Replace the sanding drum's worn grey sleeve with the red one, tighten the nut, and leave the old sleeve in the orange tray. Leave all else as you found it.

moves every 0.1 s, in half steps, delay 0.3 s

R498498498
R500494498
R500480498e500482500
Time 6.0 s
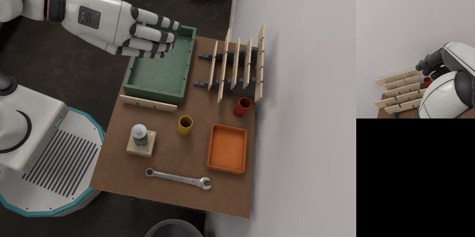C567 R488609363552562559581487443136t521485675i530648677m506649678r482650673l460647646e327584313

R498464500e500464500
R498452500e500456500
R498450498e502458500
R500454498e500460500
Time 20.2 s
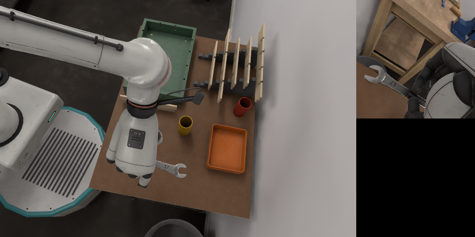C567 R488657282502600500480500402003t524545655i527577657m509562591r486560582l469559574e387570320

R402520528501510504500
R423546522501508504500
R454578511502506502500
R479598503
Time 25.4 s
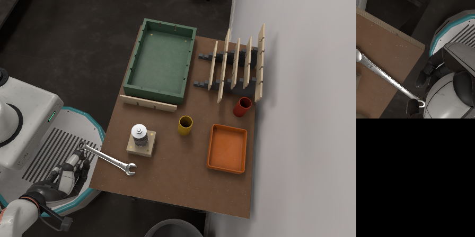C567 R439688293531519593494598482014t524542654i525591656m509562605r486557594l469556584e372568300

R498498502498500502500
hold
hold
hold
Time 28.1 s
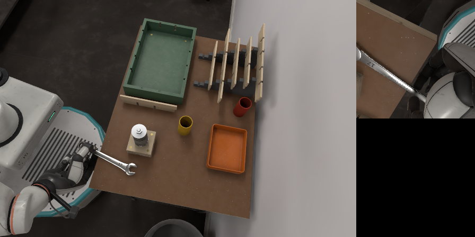C567 R444693302537516591494599485003t524548654i526583657m509562605r486557594l469556584e375569300

Rt500504500
Rt500499500i500499499
Rt501508496i501491495m500500498r500500498l501500499
Rt502517491i503482489m500500495r500500496l501501496
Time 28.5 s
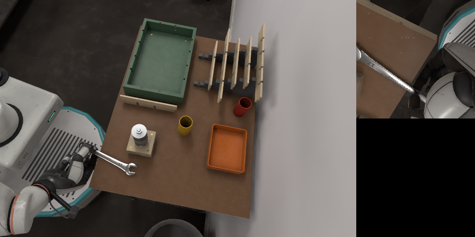C567 R444693302537516591494599485000t524552655i526577658m509562605r486557594l469556584e375569299

Rt503524486i505477484r500500496
Rt503522487i505478485m500500495r500500496l501501496
R498496500t503522488i504477485m500500496r500500496l501501497
R498482502m500500496r500501496l501501497
R500464502m500500496r500501496l500501497
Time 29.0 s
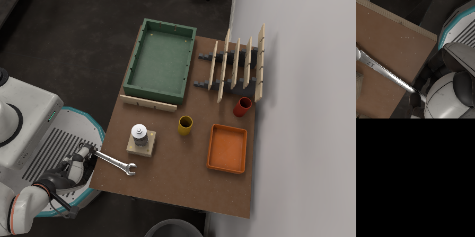C567 R444693302537516591494599485000t525555654i528575656m509562601r486557590l470557581e375569299

R499440504m500500496r500501496l500501497
R499418504500500500500m500500496r500501496l500501497
R499402504m500500496r499501496l500501497
R501394506
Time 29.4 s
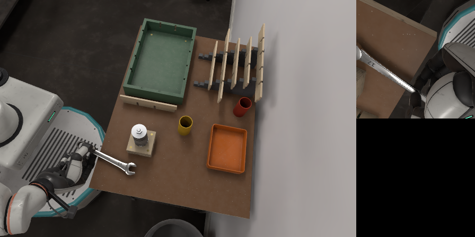C567 R443689302538516591493599485000t525555653i527575656m509562596r486558586l470558577e372568302

R501392508m500501497r499502498l500500498
R500396512502498498500
R503418541504500501500
R506448574504502501500
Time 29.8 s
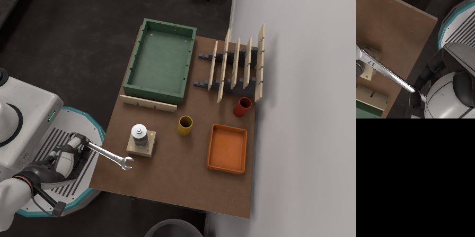C567 R444666303539518591492598484000t525555653i527575656m509562591r486559581l469559573e359564319

R506478596506504503500
R505502594506504503500
R504526561504504501500
R500542526
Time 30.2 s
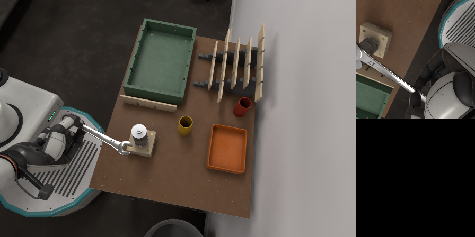C567 R444651312540518590491598485000t525555653i527575656m509563589r485560580l469559572e350565328

R499542506
R500532500
R500516498
hold
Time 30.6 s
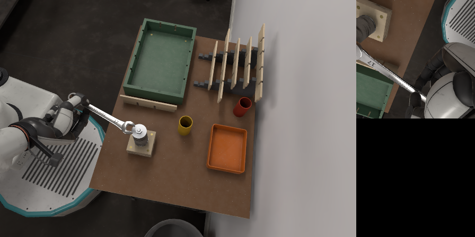C567 R445656326542516589489599487000t525555653i527575656m509563589r485560580l469559572e343566331

hold
hold
hold
R503500496500496502500
